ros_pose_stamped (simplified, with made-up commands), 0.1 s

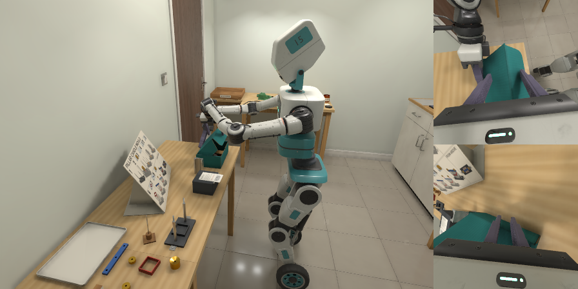R 623 -97 68, 21 56 -80, 7 -82 -56, 27. L 517 -75 180, -8 -50 -86, -100 7 6, 81. Base. Camera 250 1441 810, 15 -89 -42, -99 -16 -1
right_pose: {position: {x: 0.6228, y: -0.0967, z: 0.0683}, orientation: {x: -0.948, y: -0.003, z: -0.112, w: 0.296}}
right_gripper: {position: 0.0273}
left_pose: {position: {x: 0.5168, y: -0.0753, z: 0.1800}, orientation: {x: 0.664, y: -0.701, z: 0.156, w: 0.209}}
left_gripper: {position: 0.0807}
base: {forward: 0.0000, left: 0.0000, turn_left: 0.000}

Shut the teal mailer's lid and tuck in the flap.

right_pose: {position: {x: 0.6214, y: -0.0968, z: 0.0673}, orientation: {x: -0.949, y: -0.001, z: -0.111, w: 0.296}}
left_pose: {position: {x: 0.5176, y: -0.0750, z: 0.1714}, orientation: {x: 0.657, y: -0.708, z: 0.188, w: 0.177}}
left_gripper: {position: 0.0734}
